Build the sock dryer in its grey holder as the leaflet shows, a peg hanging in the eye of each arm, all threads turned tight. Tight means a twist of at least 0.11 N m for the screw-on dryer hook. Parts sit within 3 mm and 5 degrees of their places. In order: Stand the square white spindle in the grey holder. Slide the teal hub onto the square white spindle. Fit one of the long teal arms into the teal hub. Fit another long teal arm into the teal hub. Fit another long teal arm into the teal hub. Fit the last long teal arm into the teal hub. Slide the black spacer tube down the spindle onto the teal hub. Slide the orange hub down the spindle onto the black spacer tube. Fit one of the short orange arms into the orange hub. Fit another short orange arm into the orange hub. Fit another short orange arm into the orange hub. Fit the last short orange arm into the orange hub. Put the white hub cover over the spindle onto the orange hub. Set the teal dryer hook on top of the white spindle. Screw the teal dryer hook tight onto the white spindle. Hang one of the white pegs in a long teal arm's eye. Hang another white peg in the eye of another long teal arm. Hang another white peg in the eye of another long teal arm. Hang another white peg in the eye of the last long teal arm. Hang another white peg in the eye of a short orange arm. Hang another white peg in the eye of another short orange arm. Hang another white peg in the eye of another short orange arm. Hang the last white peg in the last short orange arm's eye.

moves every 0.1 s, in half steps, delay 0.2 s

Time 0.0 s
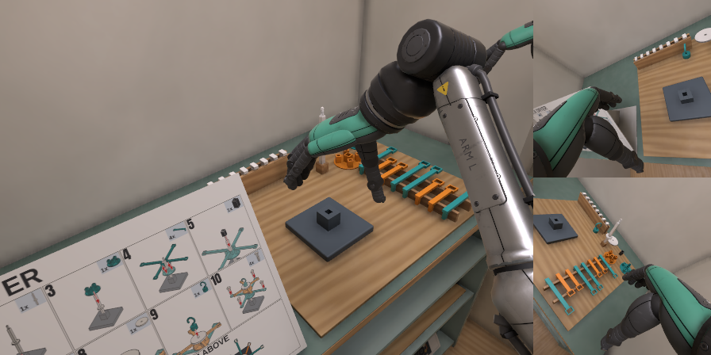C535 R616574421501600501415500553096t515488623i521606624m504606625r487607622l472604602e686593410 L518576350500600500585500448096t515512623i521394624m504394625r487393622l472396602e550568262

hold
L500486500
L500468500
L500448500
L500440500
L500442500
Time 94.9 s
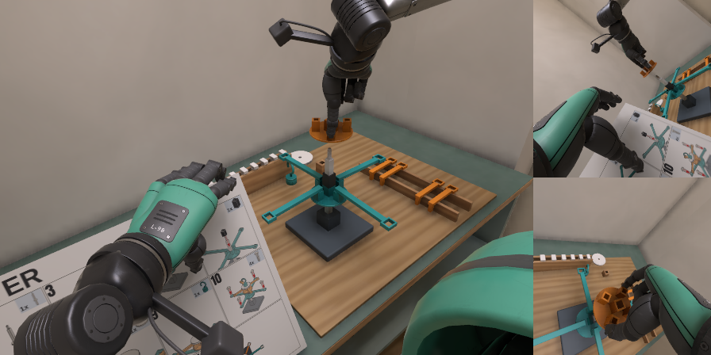C535 R522573391492600503516498599045t515505624i515585625m507545563r490542556l478542551e603517387 L474575332501574567463563432096t515512623i521394624m504394625r487393622l472396602e495607229

R499518502e497508503
R500506500
R501502498
hold
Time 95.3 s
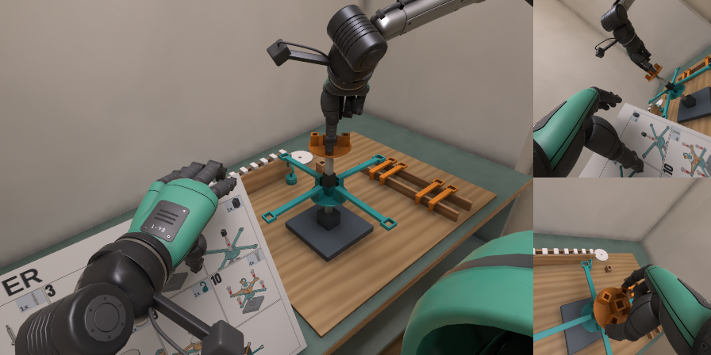C535 R521577390492600503516499599045t515505624i515585625m507545563r490542556l478542551e602518388 L474575332501574567463563432096t515512623i521394624m504394625r487393622l472396602e494607230

hold
hold
R500504508499498497500
R500508513497498495500
R501520511
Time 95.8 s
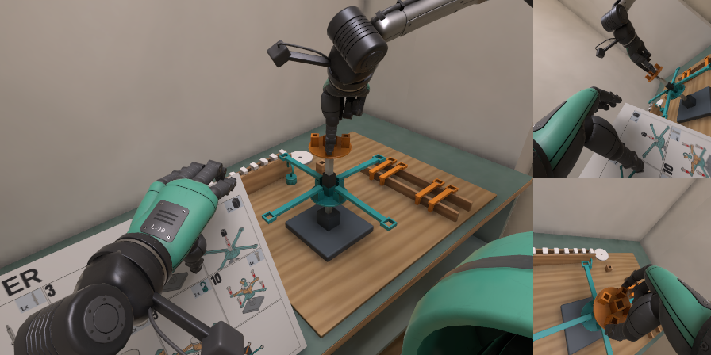C535 R521577390492600502516499599045t515505624i515585625m507545563r490542556l478542551e602518388 L474575332501574567463563432096t515512623i521394624m504394625r487393622l472396602e495607230

R501528504
R500532500
R501526498
R501520498
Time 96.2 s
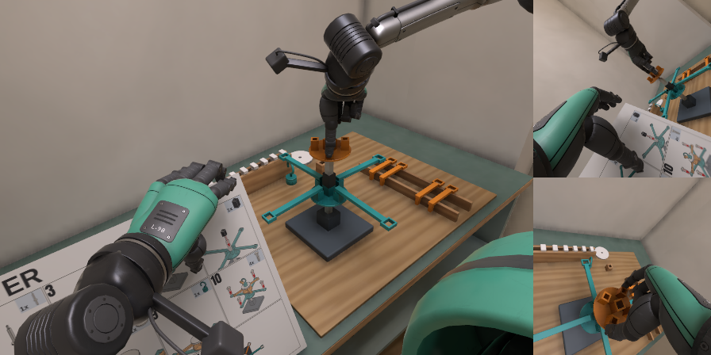C535 R522582392494600501516500599045t515505624i515585625m507545563r490542556l478542551e601521389 L474575332501574567463563432096t515512623i521394624m504394625r487393622l472396602e495607230

R500512500
R500508500
R500504500
hold
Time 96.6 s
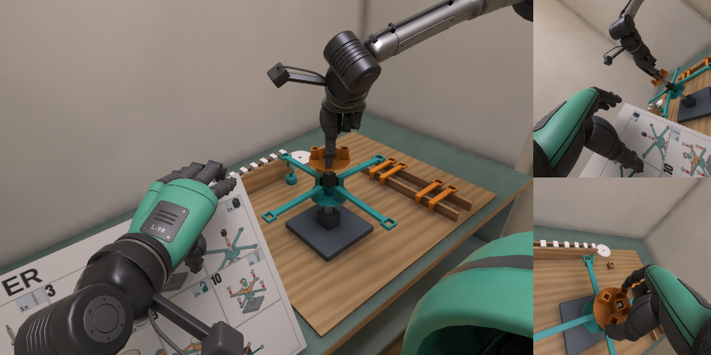C535 R521586392494600501515500599045t515505624i515585625m507545563r490542556l478542551e601522389 L474575332501574567463563432096t515512623i521394624m504394625r487393622l472396602e495607230

hold
hold
R501518498500502500500
R501534498500506500500
R501538498
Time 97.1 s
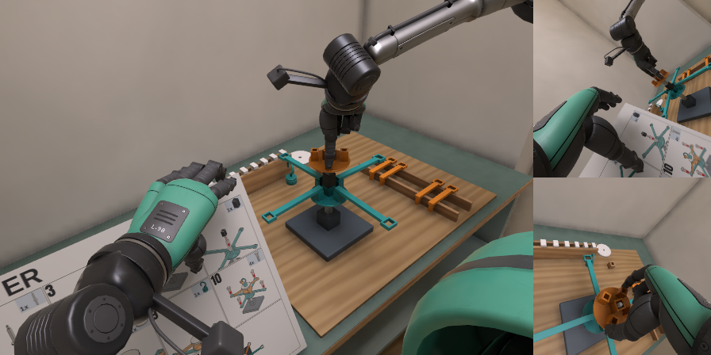C535 R521586392494600501516500599045t515505624i515585625m507545563r490542556l478542551e600523389 L474575332501574567463563432096t515512623i521394624m504394625r487393622l472396602e495607230

R500524500
R500512500
R502506501e499496497
hold
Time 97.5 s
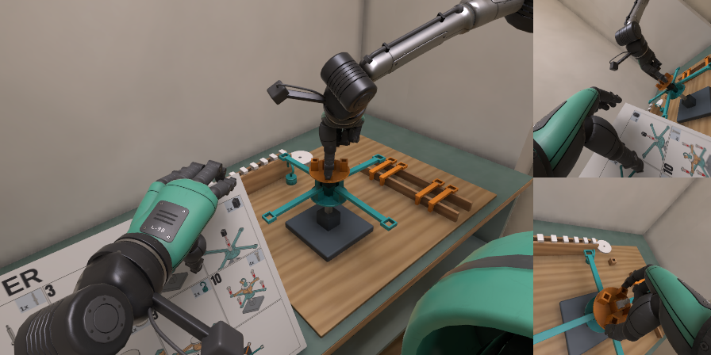C535 R521593392494600502518500598045t515505624i515585625m507545563r490542556l478542551e599525390 L474575332501574567463563432096t515512623i521394624m504394625r487393622l472396602e495607230

hold
hold
hold
Rt500512500i500488500
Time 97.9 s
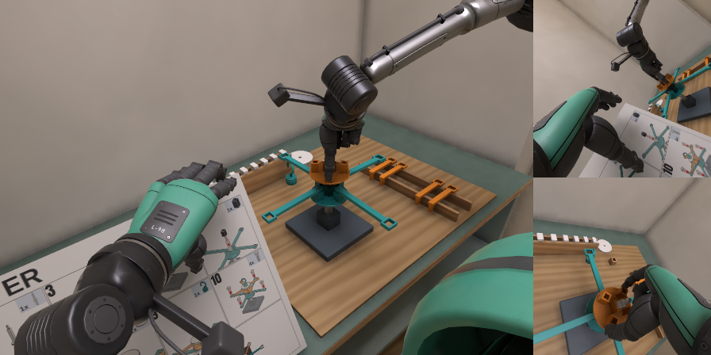C535 R522593392494600502518500598045t516505624i515585625m507545563r490542556l478542551e599525390 L474575332501574567463563432096t515512623i521394624m504394625r487393622l472396602e494607230

Rt499500500i500500501
Rt500499500i500501500
Rt500498500i500501500
Rt500498500i500501499
Rt500498500i500502500
Rt500493500i500509500m500499504r500500503l501498502
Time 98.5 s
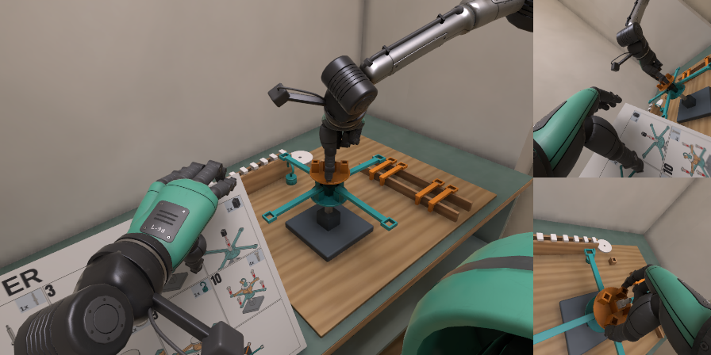C535 R522593392494600501518500598049t515503624i515587625m507545563r490542556l478542551e599525390 L474575332501574567463563432096t515512623i521394624m504394625r487393622l472396602e494607230

Rt500495500i500508500m500498507r500499504l501498503
Rt500498500m500499508r500497505l501498506
Ri500501500m500499507r500499506
R500488500m500500505
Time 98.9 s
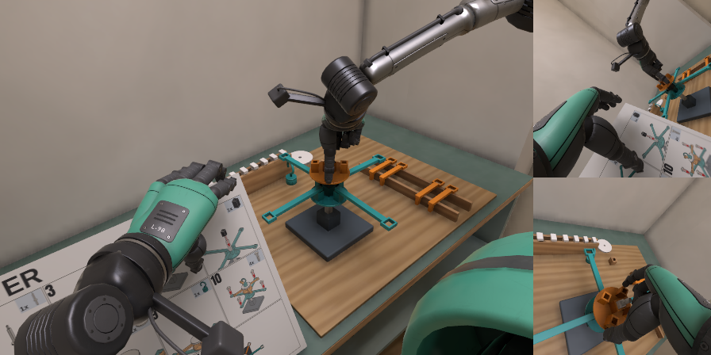C535 R522593392494600501518500598058t515497624i515595625m507544568r490541559l479540553e599525390 L474575332501574567463563432096t515512623i521394624m504394625r487393622l472396602e494607230

R500470500r500501503l500500502
R500456500r500500502l500500502
R503456499r500500502
R503468499
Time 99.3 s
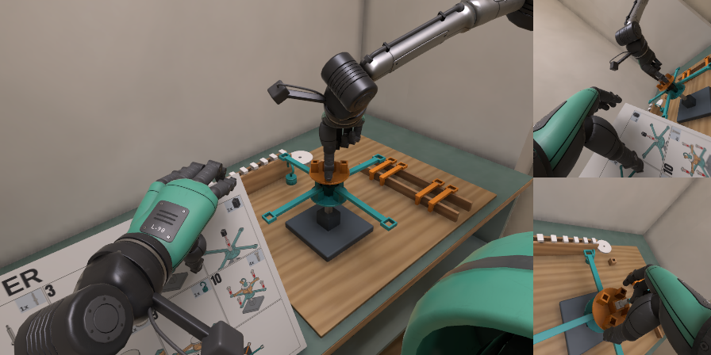C535 R522590392494600501518500598056t515498624i515595625m507543574r490541564l479539558e600523389 L474575332501574567463563432096t515512623i521394624m504394625r487393622l472396602e494607230

R500484500l500500501
hold
hold
hold
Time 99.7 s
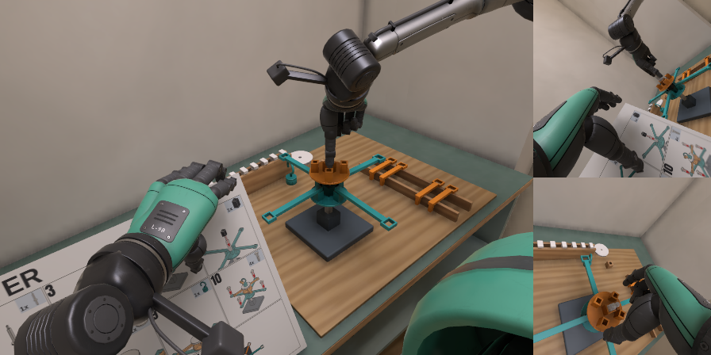C535 R522584392494600501518500598056t515498624i515595625m507543574r490540566l479539560e600522389 L474575332501574567463563432096t515512623i521394624m504394625r487393622l472396602e494607230

hold
Rt500499500i501502500m499500505
Rt500496500i504505500m499505523
Rt500492499i506508499m498528544
Rt500491499i507508499m499552544
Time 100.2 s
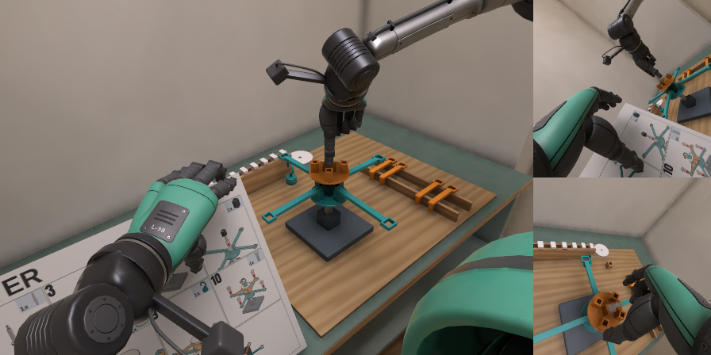C535 R522584392494600501518500598059t515497624i516598625m506543581r490540566l478539560e600522389 L474575332501574567463563432096t515512623i521394624m504394625r487393622l472396602e494607230

Rm500552528
Rm503536508
Ri501500500m502519501
hold
